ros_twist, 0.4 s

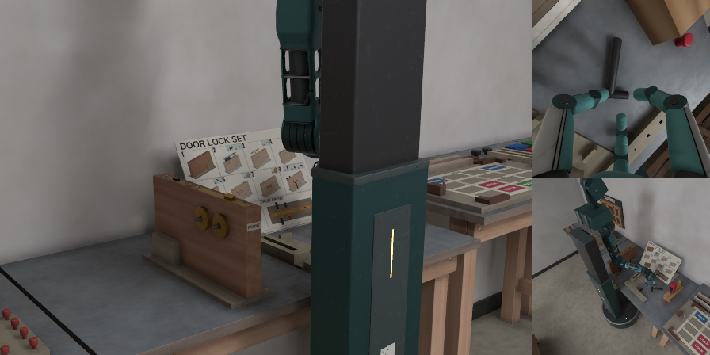R 241 -330 75, -7 -32 -94, -97 -20 14, 44, tips 0 -30 152, 26 15 152, -26 15 152. Base. Camera -925 1018 592, 72 -66 -23, -68 -74 0

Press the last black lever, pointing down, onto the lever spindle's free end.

twist: {linear: {x: 0.001, y: 0.000, z: -0.009}, angular: {x: -0.01, y: 0.01, z: 0.00}}
gripper: {position: 0.043}
thumb: {thumb_x: 0.000, thumb_y: 0.000, thumb_z: 0.000}
index: {index_x: 0.000, index_y: 0.000, index_z: 0.000}
middle: {middle_x: 0.000, middle_y: 0.000, middle_z: 0.000}
cmd_vel: {linear: {x: 0.000, y: 0.000}, angular: {z: 0.000}}
